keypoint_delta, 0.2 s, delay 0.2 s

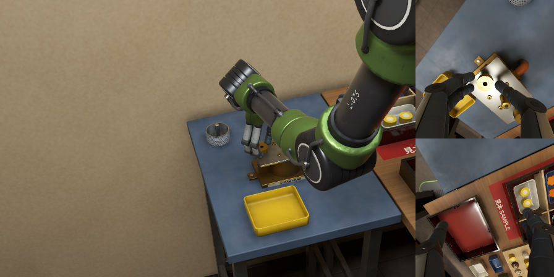R 400 770 1011, 0 100 0, 10 0 100, 126, tips 0 -75 146, 12 74 147, -12 74 147. L 38 866 1019, -2 100 -3, 60 4 80, 35, tips 0 27 145, 12 -25 146, -12 -26 147. Base. Camera 965, -7 63 77, 99 11 0

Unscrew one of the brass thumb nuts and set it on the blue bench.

R500500500 L500499497526500457474501558t500500500i500499500m500500500
